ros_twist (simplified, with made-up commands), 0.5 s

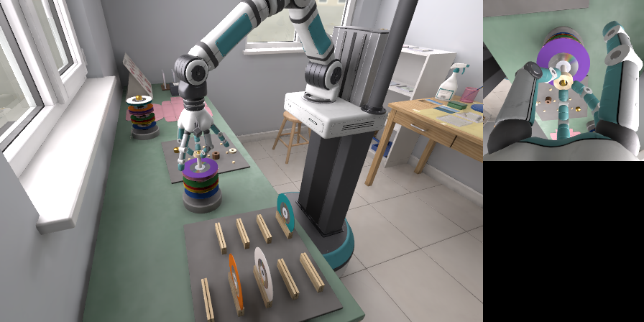R 620 183 205, 0 -1 -100, 49 -87 1, 27, tips 0 -21 145, 89 -29 145, 13 18 146, -13 17 146, -95 -31 143. Base. Camera 719 864 606, -29 -79 -54, -94 33 2

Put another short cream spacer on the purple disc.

twist: {linear: {x: 0.000, y: 0.001, z: -0.084}, angular: {x: 0.00, y: 0.00, z: 0.00}}
gripper: {position: 0.012}
thumb: {thumb_x: 0.000, thumb_y: 0.000, thumb_z: 0.000}
index: {index_x: 0.000, index_y: 0.000, index_z: 0.000}
middle: {middle_x: 0.000, middle_y: 0.000, middle_z: 0.000}
ring: {ring_x: 0.000, ring_y: 0.000, ring_z: 0.000}
little: {little_x: 0.000, little_y: 0.000, little_z: 0.000}
cmd_vel: {linear: {x: 0.000, y: 0.000}, angular: {z: 0.000}}
